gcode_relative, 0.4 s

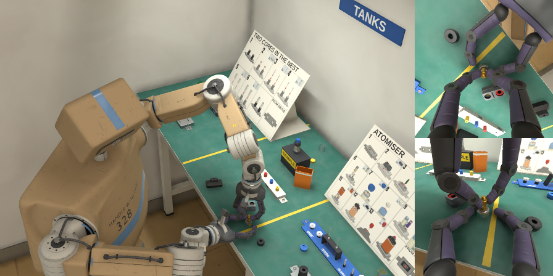R 432 153 10, 61 73 -31, 76 -64 0, 37, tips 0 -27 146, 0 27 147. L 435 157 38, 0 0 -100, -100 10 0, 7, tips 0 12 146, 0 -11 146. Base. Camera 540 -931 1227, -17 76 -62, 98 21 -1

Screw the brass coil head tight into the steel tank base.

T1 G91 G1 X0.9 Y1.6 Z0.7 A0.0 B0.0 C0.0 S20.4
T1 M100 (thumb) 0.0 7.3 0.3
T1 M100 (index) 0.0 -5.8 0.0
T2 G91 G1 X-0.9 Y0.0 Z-3.4 A0.3 B0.2 C-30.5 S0.0
